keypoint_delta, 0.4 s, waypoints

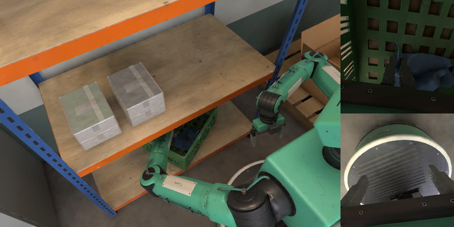R 341 929 511, 14 97 -21, 95 -7 31, 110. L -80 1222 700, 0 100 1, 57 -1 82, 8. Camera 1412, -6 81 58, 100 7 0

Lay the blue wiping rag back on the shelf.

L517423442546467583553484604
